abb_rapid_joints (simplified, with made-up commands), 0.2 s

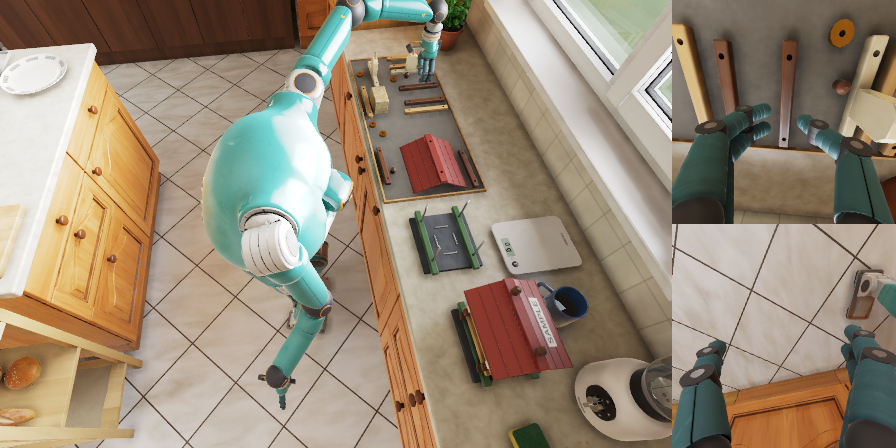R joints 33 0 142 66 164 53 -34, 3 -435 414, 1 0 -100, 0 100 0, 126, tips 0 -75 146, 12 74 147, -12 74 147. L joints 89 96 -92 65 -66 80 88, 432 622 967, 1 -5 -100, -22 97 -5, 29, tips 0 23 145, 12 -22 146, -12 -22 146. Torso joints 468. Base. Camera 201 -575 1866, -4 50 -86, 100 8 0
T_ROB_R: MoveAbsJ [32.9,0.5,142.1,66.0,164.2,52.7,-34.0], v10, fine, tool0;
T_ROB_R: g_MoveTo 126.1;
T_ROB_R: Set_thumb [0.0,-74.9,145.6];
T_ROB_R: Set_index [11.5,73.7,146.7];
T_ROB_R: Set_middle [-11.5,73.7,146.7];
T_ROB_L: MoveAbsJ [88.8,95.8,-92.0,64.9,-66.3,79.7,88.0], v10, fine, tool0;
T_ROB_L: g_MoveTo 28.5;
T_ROB_L: Set_thumb [0.0,23.4,145.3];
T_ROB_L: Set_index [11.5,-22.1,146.0];
T_ROB_L: Set_middle [-11.5,-22.4,146.3];
Set_torso [467.7];
Set_base [0.0,0.0,0.0];

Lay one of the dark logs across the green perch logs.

T_ROB_R: Set_index [11.5,73.6,146.8];
T_ROB_R: Set_middle [-11.5,73.6,146.8];
T_ROB_L: MoveAbsJ [86.7,95.8,-92.3,66.2,-65.8,77.0,88.2], v50, fine, tool0;
T_ROB_L: Set_thumb [0.0,23.5,145.3];
T_ROB_L: Set_index [11.5,-22.2,146.0];
T_ROB_L: Set_middle [-11.5,-21.9,146.2];
Set_base [-0.1,0.2,0.0];
